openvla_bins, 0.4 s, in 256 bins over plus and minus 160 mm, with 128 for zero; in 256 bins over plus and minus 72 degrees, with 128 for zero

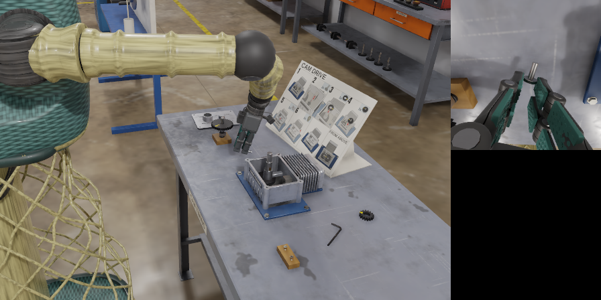R 59 -14 1657, -28 81 51, -4 52 -85, 18. Base. Camera 1757, 3 -86 -52

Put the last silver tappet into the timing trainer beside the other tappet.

146 107 59 128 124 117 1 128 128 128
